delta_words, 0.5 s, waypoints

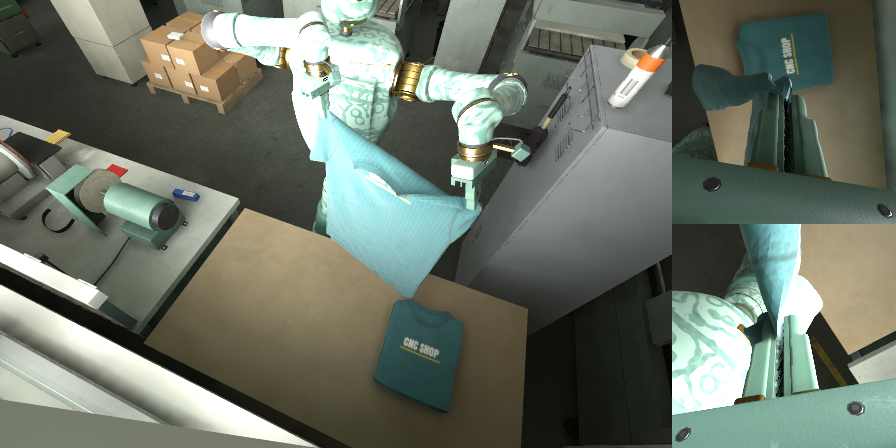R -22 551 793, 13 99 -5, -70 5 -71, 3. L 326 552 461, 23 92 -31, -70 -6 -71, 3. Base. Camera 1283, 2 81 58, 100 -2 0

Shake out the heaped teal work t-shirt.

R right 75 down 10 tipaway 3 cw 4 tipright 4 open 1 L right 46 down 11 near 24 cw 3 tipright 6 close 3
